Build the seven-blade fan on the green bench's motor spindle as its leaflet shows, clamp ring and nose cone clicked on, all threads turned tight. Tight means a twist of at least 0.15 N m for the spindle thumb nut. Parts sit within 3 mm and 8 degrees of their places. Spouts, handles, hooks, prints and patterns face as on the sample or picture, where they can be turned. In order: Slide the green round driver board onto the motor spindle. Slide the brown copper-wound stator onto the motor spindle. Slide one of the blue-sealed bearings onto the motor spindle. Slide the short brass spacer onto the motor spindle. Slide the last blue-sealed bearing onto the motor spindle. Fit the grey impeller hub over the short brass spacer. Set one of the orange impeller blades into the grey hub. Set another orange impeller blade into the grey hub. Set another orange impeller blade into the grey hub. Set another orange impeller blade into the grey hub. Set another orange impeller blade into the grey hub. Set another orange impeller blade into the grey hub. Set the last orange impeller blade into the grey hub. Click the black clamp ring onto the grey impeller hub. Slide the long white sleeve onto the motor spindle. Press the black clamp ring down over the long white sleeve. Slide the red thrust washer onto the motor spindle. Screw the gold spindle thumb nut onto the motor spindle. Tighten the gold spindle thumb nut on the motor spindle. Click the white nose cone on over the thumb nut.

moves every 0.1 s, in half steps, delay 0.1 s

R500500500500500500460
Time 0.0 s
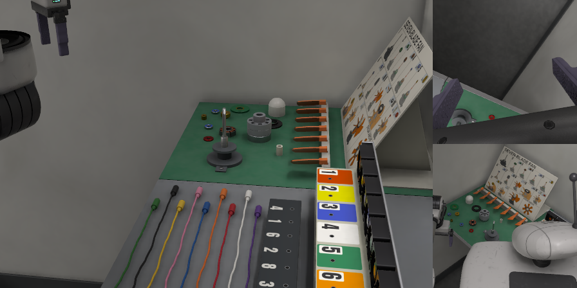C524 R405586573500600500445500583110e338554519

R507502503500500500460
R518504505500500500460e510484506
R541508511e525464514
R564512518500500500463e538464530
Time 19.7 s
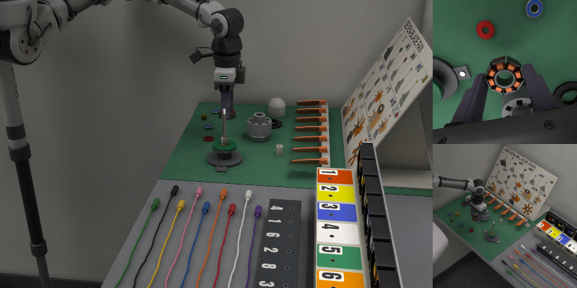C524 R503631589500600500518500598044e435554643

R495426412500506500500e530488471
R493426412e537494465
R494438414499504502500e536488462
R495456419499504502500e535488460
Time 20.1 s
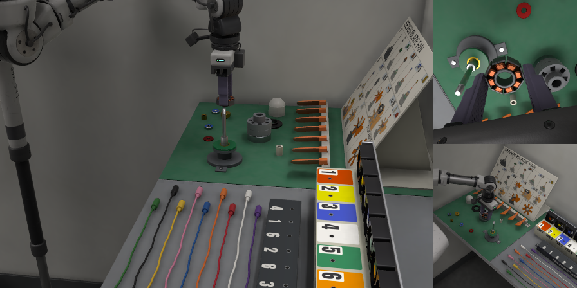C524 R502616571500600501521499598044e442551635

R496482438498504499500e532514472
R498508467e523532490
R500520489
hold
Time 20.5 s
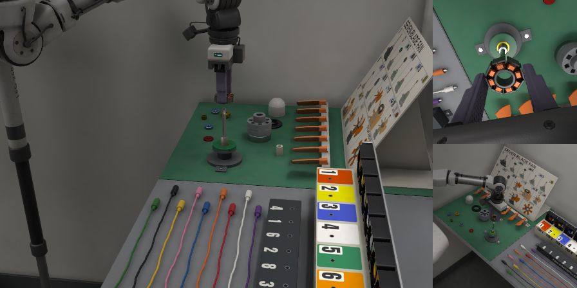C524 R501614561500600500523500597044e447554632

R498504499
hold
hold
R502510501502502501500
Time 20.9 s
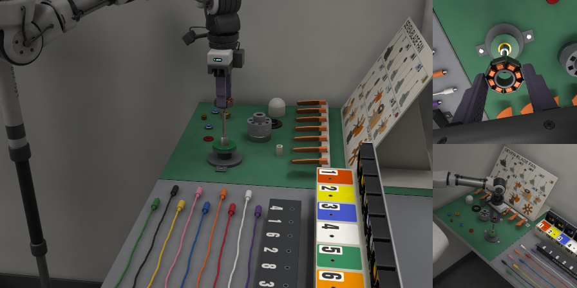C524 R501615561500600500523500597044e447555632

R502522501501504503500
R502542501499504502500
R500556500
R500566500e505530504
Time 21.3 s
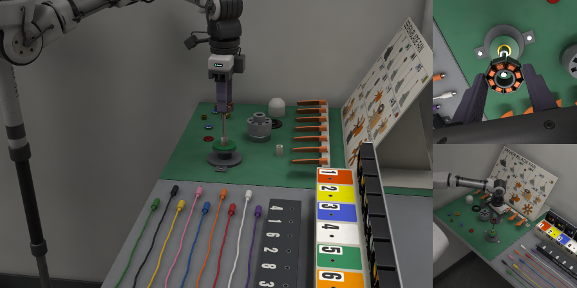C524 R502621561499600500525500597044e448559633

R500564500e506526500
R500552500
R500538500
R498530499
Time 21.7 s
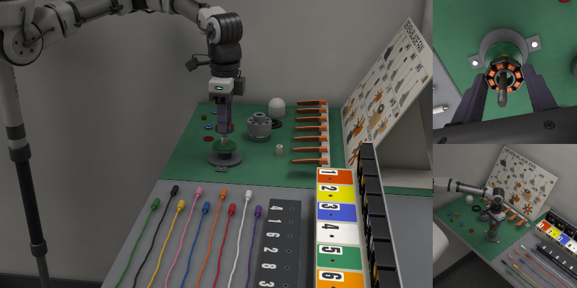C524 R502633561499600500525501597044e450564633

R500530500
R501528503
R502522501
R502510501501500498500
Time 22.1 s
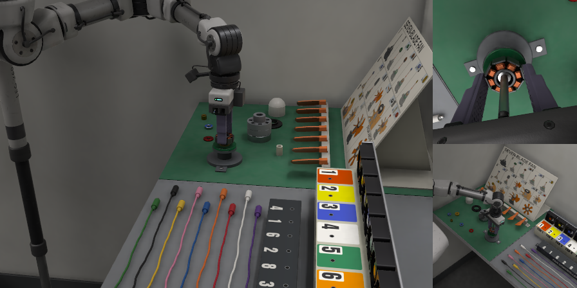C524 R501639560499600500525501597044e450568633

hold
hold
R501504503500500500510
R501504503500500500509
hold
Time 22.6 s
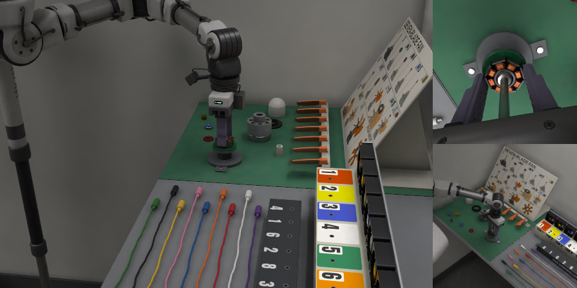C524 R501639560499600500526500597044e450568633

hold
R500500500
R500490500
R500472500e496480500
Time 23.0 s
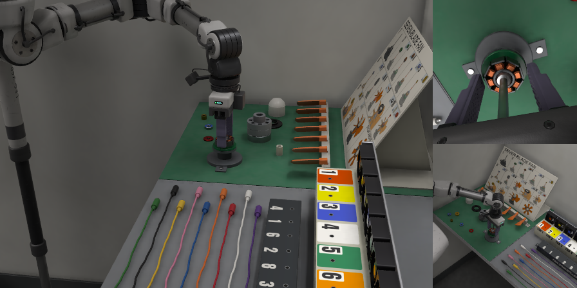C524 R501639560499600500526500597053e450567633

R499440502e491462501
R498414506
R496398516500502500500
R493402534500504500483e470454516
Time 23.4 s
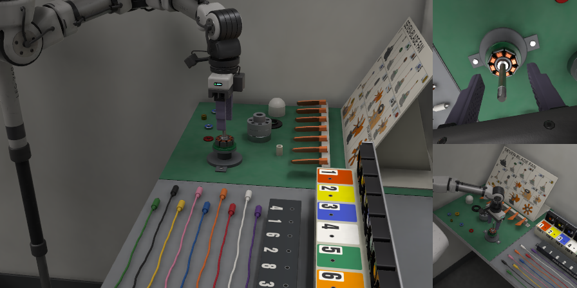C524 R501624562499600500526500597053e448559633

R487430566500506500500e451468537
R480470591500510500500e439490554
R478514603500510500500e434512560
R480542602500510500500
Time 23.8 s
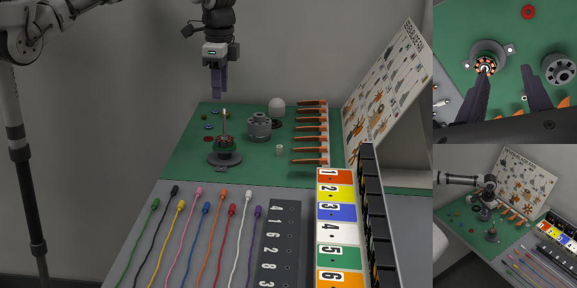C524 R498616578500600500531500595036e436556643

R480560597499510502500
R479566595501510503500
R480570591502510501500e444538540
R483574583500508500500e449530532
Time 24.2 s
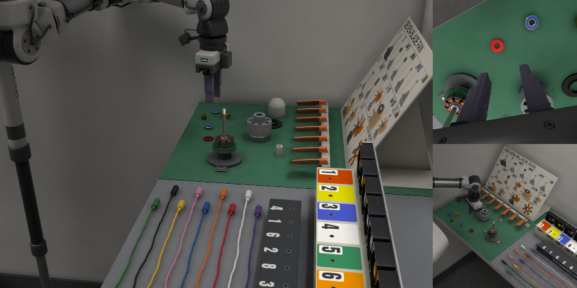C524 R494629597499600500538501592036e424565653

R487572566500506500500e458532527
R490570548500504500500e475534516
R493570529
R495568518500502500500
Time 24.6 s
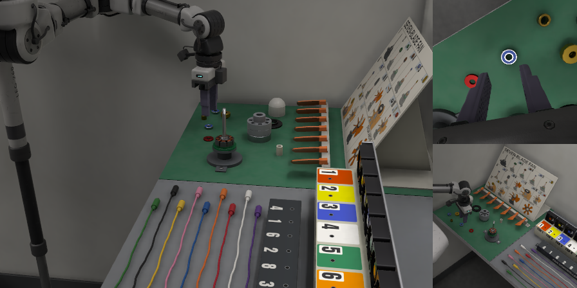C524 R492643608499600499541501591036e418572657

R499552508
R500536504
R500518500
R500508500
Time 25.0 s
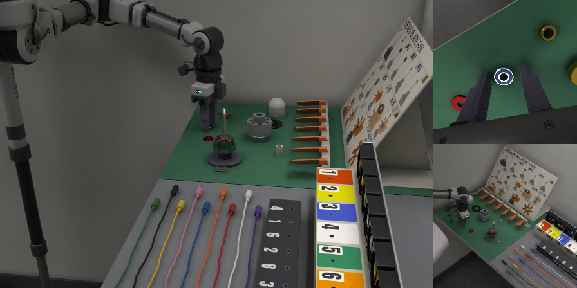C524 R491651609499600499542501591036e418576657

hold
hold
hold
R500500500500500500464
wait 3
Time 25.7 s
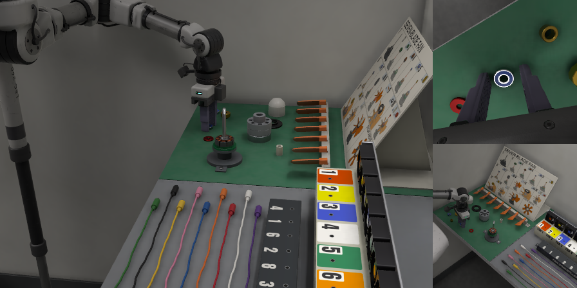C524 R491652609499600499542501591029e418577657

hold
hold
R500492500
R501482498
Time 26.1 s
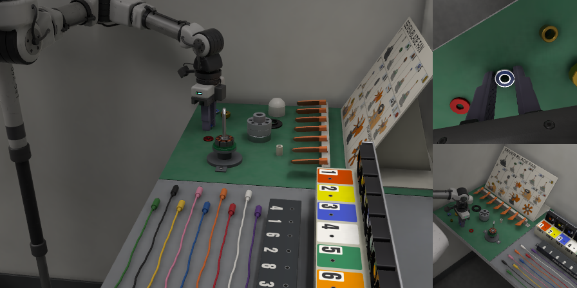C524 R491651609499600499542501591022e418576657

R502462488
R506442474500502500500e514462491
R510428452e528454483
R514426430502504501500
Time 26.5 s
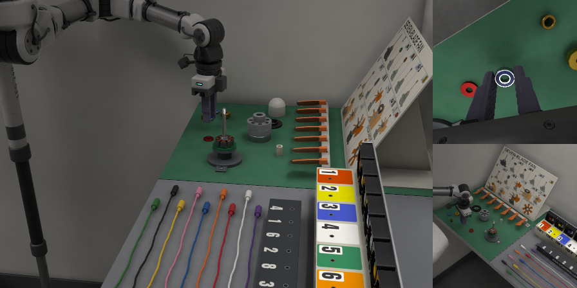C524 R493641604499600499542501591022e420570656

R517430417500504500500
R519434413500506500500
R519432413
R517432412500504500500e556464455
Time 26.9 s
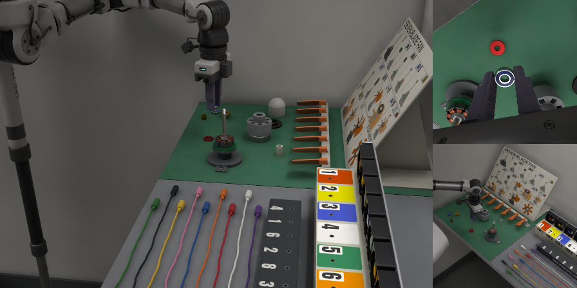C524 R496627587499600500545500589022e431564649

R519432413500504500500e553460452
R518434415500506500500e552462447
R517436417e549466446
R516442420498504499500e544470448
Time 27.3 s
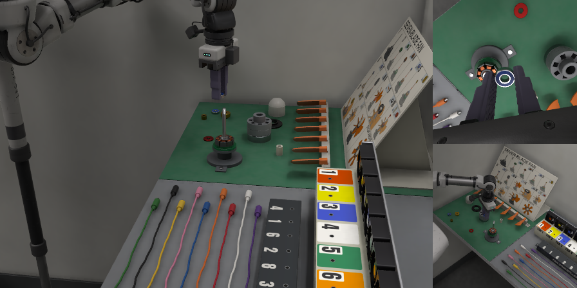C524 R499613570499600500548500588022e442556638

R513462439
R508492462500502500500
R504512484
hold
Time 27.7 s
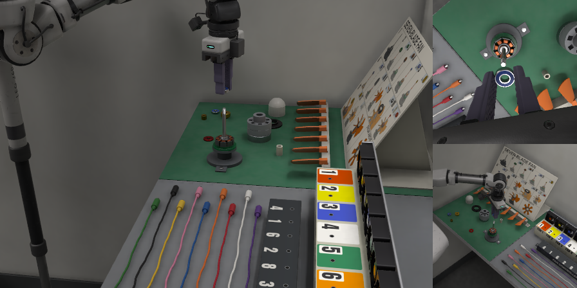C524 R501610561499600500549500587022e447554632

hold
hold
R500510500
R500522500
R500534500
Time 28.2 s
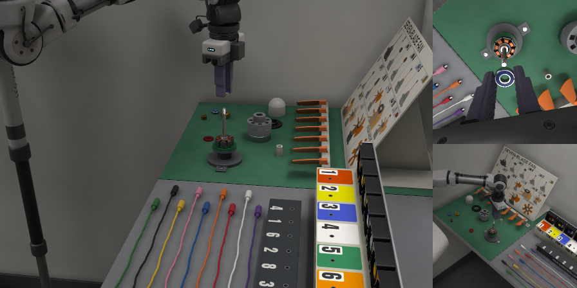C524 R501611561499600500549500587022e448556632

R499536497502500501500
R499532497
R500522500
R499518502
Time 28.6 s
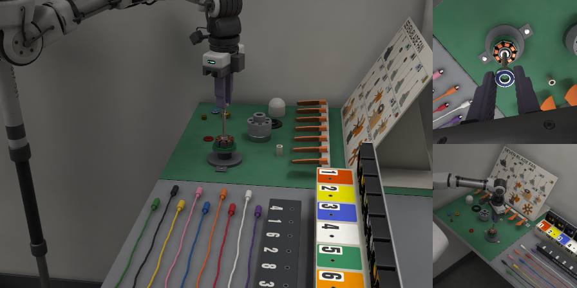C524 R501618560499600501549500587022e449559632

R500514500e500500500
R500510500
hold
hold
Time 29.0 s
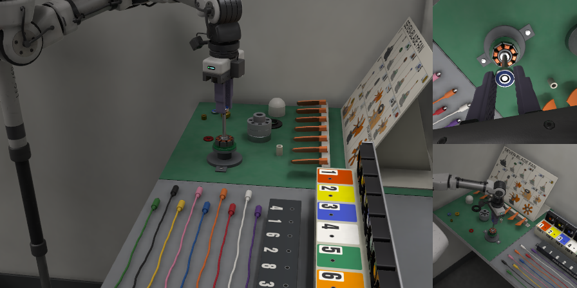C524 R501620560499600501549500587022e449559632

hold
R500512500
R500524500
R500540500
R500552500498500499500
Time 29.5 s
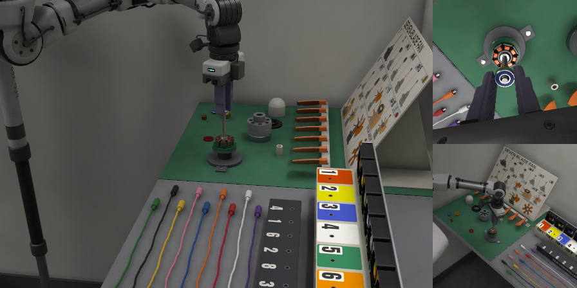C524 R501623560499600501549500587022e449561632

R500558500
R500556500e503526503
R500546500e501514503
R500534500
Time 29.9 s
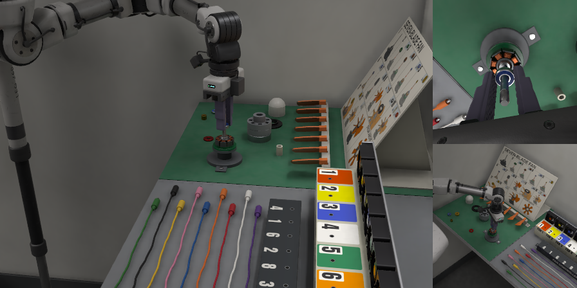C524 R501633560499600500549500587022e450566633

R500524500
R500520500
R500514500
R500512500500500500500
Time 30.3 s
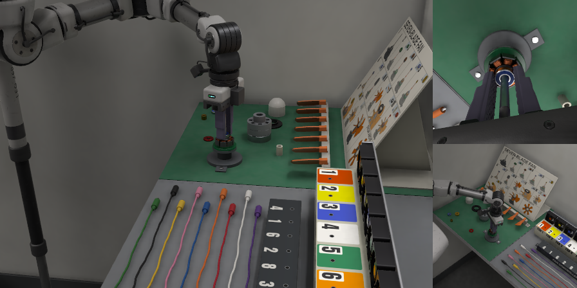C524 R501636560499600500549500587022e450567633

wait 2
R500506500
R500500500500500500510
R500500500500500500509
hold
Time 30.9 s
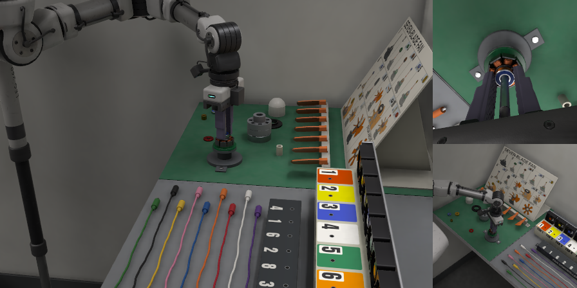C524 R501636560499600500550500587022e450567633

hold
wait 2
R500498500
R500488500
R500474500
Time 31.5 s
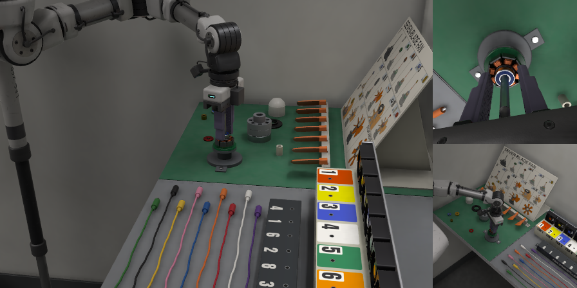C524 R501636560499600500550500587031e450567633

R500448500
R499426502e492460499
R499406502e487450499
R498398510e485450501
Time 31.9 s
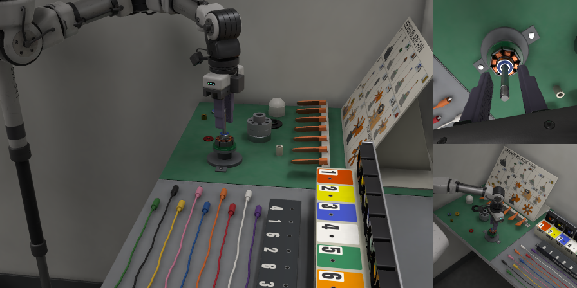C524 R501624561500600500549500587031e448560633

R494408532e473460513
R488432560500500500497e458470531
R484478582e447494548
R482518592e442514557
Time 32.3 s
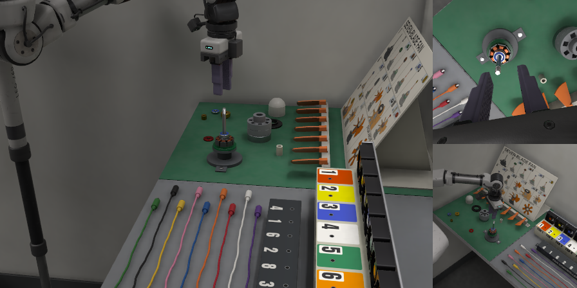C524 R500608569500600500549500587031e440554639

R481550593e442530557
R482560592e441534552
R481562589e443536547
R481560587e443534542
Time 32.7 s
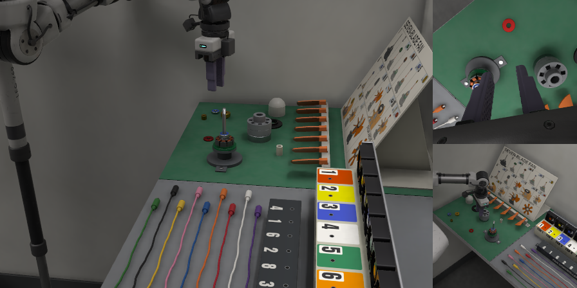C524 R496617587500600500549500587028e429560650

R481560587e442534540
R481562587e444534534
R481562587e443532532
R481562589e444534528
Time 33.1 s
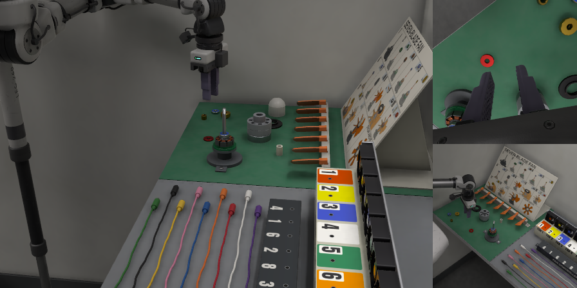C524 R492630605500600499550501587028e417568657

R482560585e448530523
R482560579e454534519
R488562560e470532512
R493558540e480528507
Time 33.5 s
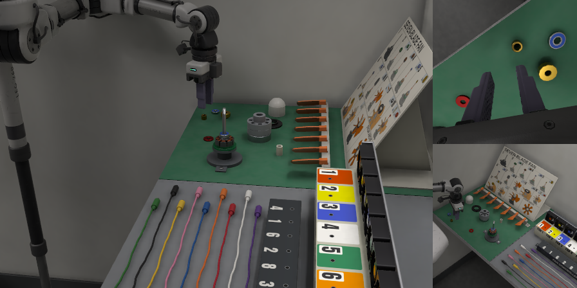C524 R489642621500600499550501587028e408574661

R497548518e495524502
R500532506e497514501
R500514500
hold
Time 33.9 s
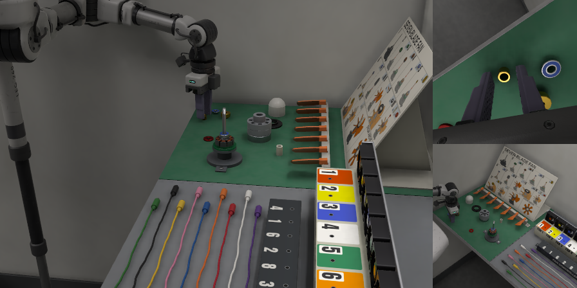C524 R488651625500600499550500587028e407578661

hold
R500500500
hold
R500500500500500500472
hold
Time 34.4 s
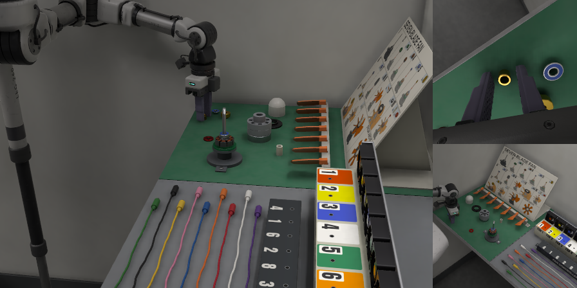C524 R488651625500600499550500587028e407578661

hold
hold
hold
hold
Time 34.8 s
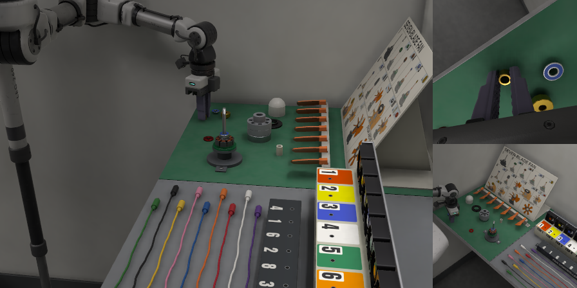C524 R488651625500600499550500587014e407577661

R500494500
R501482498
R503464486
R506444468500502500500
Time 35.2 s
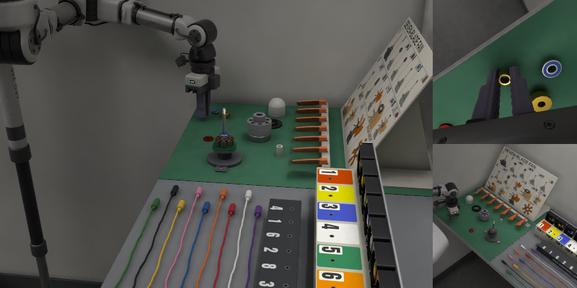C524 R488647624500600499549500587014e407576661

R512436442
R516438420500504500500e545466483
R521444407e559466475
R521446401500504500500e565468469
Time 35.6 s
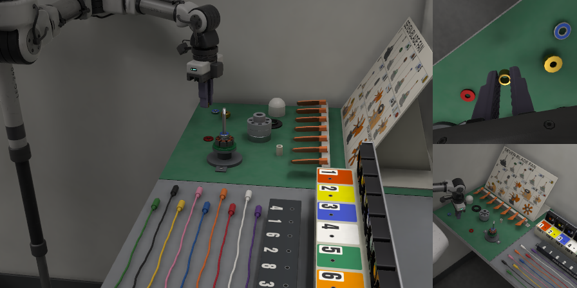C524 R491635610500600500551500586014e416569658

R519450400499504502500e564474467
R520446403498504499500e564472462
R522446404498504499500e563472460
R520446403500504500500e565472454
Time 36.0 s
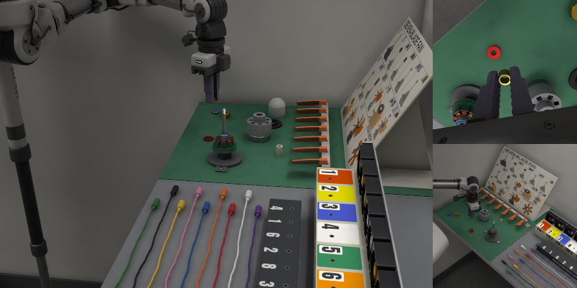C524 R495624590500600500554500584014e429564650

R520448403500504500500e565470448
R520448403500504500500e562470445
R520448405e558472443
R519454411498504499500e555476442
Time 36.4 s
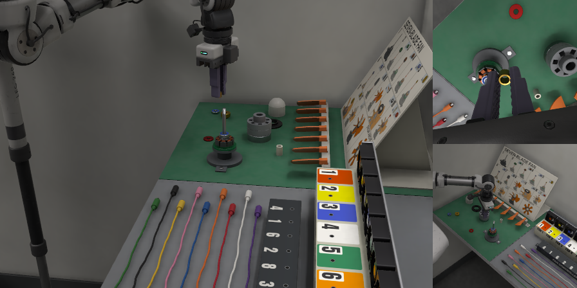C524 R499613570500600500556500583014e442558639

R516474431
R509500461
R502514484500500500500
hold
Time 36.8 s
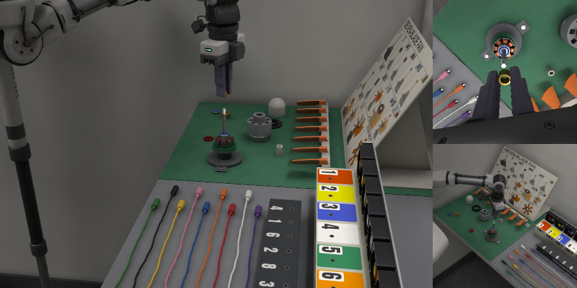C524 R501611561500600500557500582014e447556633

hold
hold
R502508501
R502516501
R500524500
